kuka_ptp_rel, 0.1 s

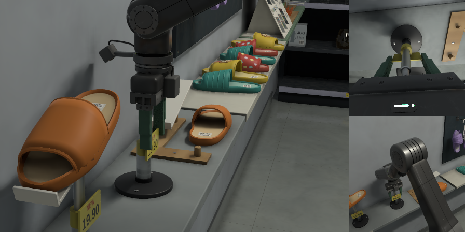R joints 32 46 73 0 61 9, 505 -354 103, 0 0 -100, -65 -76 0, 69. Torso joints 431. Camera 900 554 464, -41 -86 -31, -90 43 2

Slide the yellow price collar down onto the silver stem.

GRIP(83.7)
